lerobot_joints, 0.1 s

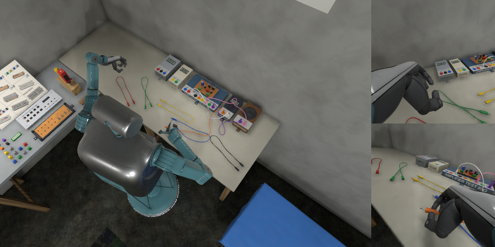R joints 17 38 -57 125 7 -56 78, 349 -47 29, -2 50 -87, 100 5 0, 1, tips 18 34 106, 18 57 108, 6 44 67. L joints 41 33 13 94 58 -100 13, 523 356 265, -1 -50 -87, -100 2 0, 9, tips 17 -30 106, 18 -64 108, 6 -43 74. Torso joints 375. Base. Camera -206 -509 1527, 38 22 -90, 44 -90 -3
{"right_j1.pos": 16.7, "right_j2.pos": 38.3, "right_j3.pos": -57.2, "right_j4.pos": 125.0, "right_j5.pos": 6.6, "right_j6.pos": -56.3, "right_j7.pos": 77.6, "right_grip.pos": 1, "right_thumb_x.pos": 18.1, "right_thumb_y.pos": 34.1, "right_thumb_z.pos": 106.0, "right_index_x.pos": 18.4, "right_index_y.pos": 57.3, "right_index_z.pos": 108.1, "right_middle_x.pos": 6.3, "right_middle_y.pos": 43.5, "right_middle_z.pos": 67.2, "left_j1.pos": 41.2, "left_j2.pos": 33.4, "left_j3.pos": 12.8, "left_j4.pos": 94.3, "left_j5.pos": 58.1, "left_j6.pos": -99.5, "left_j7.pos": 13.1, "left_grip.pos": 10, "left_thumb_x.pos": 17.4, "left_thumb_y.pos": -29.6, "left_thumb_z.pos": 106.0, "left_index_x.pos": 17.6, "left_index_y.pos": -64.2, "left_index_z.pos": 107.5, "left_middle_x.pos": 6.4, "left_middle_y.pos": -43.2, "left_middle_z.pos": 73.7, "t1.pos": 374.6, "forward.pos": 0.0, "left.pos": 0.0, "turn_left.pos": 0.0}

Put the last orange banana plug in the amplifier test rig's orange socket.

{"right_j1.pos": 17.2, "right_j2.pos": 38.5, "right_j3.pos": -57.7, "right_j4.pos": 125.1, "right_j5.pos": 6.6, "right_j6.pos": -56.3, "right_j7.pos": 78.1, "right_grip.pos": 0, "right_thumb_x.pos": 17.3, "right_thumb_y.pos": 35.3, "right_thumb_z.pos": 105.5, "right_index_x.pos": 18.5, "right_index_y.pos": 54.7, "right_index_z.pos": 106.9, "right_middle_x.pos": 6.3, "right_middle_y.pos": 43.5, "right_middle_z.pos": 67.1, "left_j1.pos": 41.0, "left_j2.pos": 33.4, "left_j3.pos": 12.8, "left_j4.pos": 94.2, "left_j5.pos": 58.0, "left_j6.pos": -99.4, "left_j7.pos": 13.0, "left_grip.pos": 10, "left_thumb_x.pos": 17.4, "left_thumb_y.pos": -29.4, "left_thumb_z.pos": 106.0, "left_index_x.pos": 17.5, "left_index_y.pos": -63.9, "left_index_z.pos": 107.5, "left_middle_x.pos": 6.3, "left_middle_y.pos": -43.3, "left_middle_z.pos": 73.9, "t1.pos": 375.4, "forward.pos": -0.1, "left.pos": -0.1, "turn_left.pos": 0.0}
